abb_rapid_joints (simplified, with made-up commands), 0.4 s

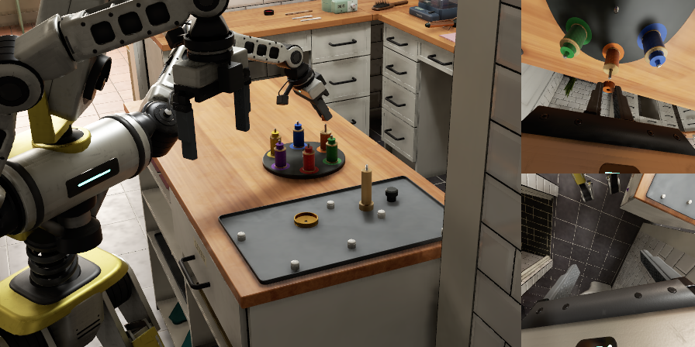R joints 152 -6 -131 51 -18 105 -137, 403 5 432, 0 0 -100, 0 100 0, 110. L joints 49 124 -95 62 137 -39 -11, 57 837 119, 22 45 -86, -90 44 0, 19. Torso joints 390. Base. Camera 1071 -747 848, -56 71 -43, 80 60 -5
T_ROB_R: MoveAbsJ [152.3,-6.0,-130.8,51.4,-17.5,104.9,-137.4], v10, fine, tool0;
T_ROB_R: g_MoveTo 110.0;
T_ROB_L: MoveAbsJ [49.0,124.1,-94.7,61.9,136.7,-39.1,-10.9], v10, fine, tool0;
T_ROB_L: g_MoveTo 19.2;
Set_torso [389.9];
Set_base [0.0,0.0,0.0];

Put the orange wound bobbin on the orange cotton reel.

T_ROB_R: MoveAbsJ [152.3,-6.1,-130.8,51.4,-17.5,104.9,-137.4], v10, fine, tool0;
T_ROB_L: MoveAbsJ [49.3,123.8,-95.3,62.0,136.5,-38.6,-10.8], v10, fine, tool0;
T_ROB_L: g_MoveTo 14.3;
Set_base [-0.1,0.0,0.0];
